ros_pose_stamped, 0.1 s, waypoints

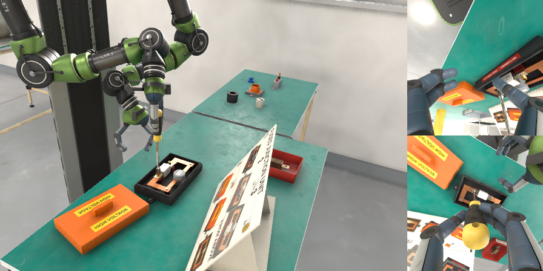R 340 128 224, 1 3 -100, -91 42 0, 22, tips 0 -21 145, 12 16 146, -12 20 145. L 225 95 80, 37 -17 -91, 42 91 0, 59, tips 0 39 137, 12 -38 138, -12 -37 138. Base. Camera 1154 -188 685, -75 44 -49, 48 87 6
right_pose: {position: {x: 0.3402, y: 0.1276, z: 0.2245}, orientation: {x: -0.537, y: 0.844, z: 0.008, w: 0.010}}
right_gripper: {position: 0.0217}
right_thumb: {thumb_x: 0.0000, thumb_y: -0.0209, thumb_z: 0.1448}
right_index: {index_x: 0.0115, index_y: 0.0160, index_z: 0.1457}
right_middle: {middle_x: -0.0115, middle_y: 0.0198, middle_z: 0.1455}
left_pose: {position: {x: 0.2249, y: 0.0949, z: 0.0795}, orientation: {x: 0.208, y: 0.956, z: -0.045, w: 0.204}}
left_gripper: {position: 0.0593}
left_thumb: {thumb_x: 0.0000, thumb_y: 0.0390, thumb_z: 0.1370}
left_index: {index_x: 0.0115, index_y: -0.0376, index_z: 0.1381}
left_middle: {middle_x: -0.0115, middle_y: -0.0372, middle_z: 0.1380}
base: {forward: 0.0000, left: 0.0000, turn_left: 0.000}

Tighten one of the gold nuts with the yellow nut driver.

right_pose: {position: {x: 0.3420, y: 0.1266, z: 0.2305}, orientation: {x: -0.596, y: 0.803, z: 0.003, w: 0.008}}
right_gripper: {position: 0.0079}
right_thumb: {thumb_x: 0.0000, thumb_y: 0.0056, thumb_z: 0.1332}
right_index: {index_x: 0.0115, index_y: -0.0046, index_z: 0.1371}
right_middle: {middle_x: -0.0115, middle_y: -0.0045, middle_z: 0.1350}
left_pose: {position: {x: 0.2254, y: 0.0947, z: 0.0797}, orientation: {x: 0.208, y: 0.956, z: -0.046, w: 0.203}}
left_gripper: {position: 0.0592}
left_thumb: {thumb_x: 0.0000, thumb_y: 0.0390, thumb_z: 0.1371}
left_index: {index_x: 0.0115, index_y: -0.0377, index_z: 0.1377}
left_middle: {middle_x: -0.0115, middle_y: -0.0378, middle_z: 0.1379}
base: {forward: -0.0001, left: 0.0002, turn_left: 0.000}
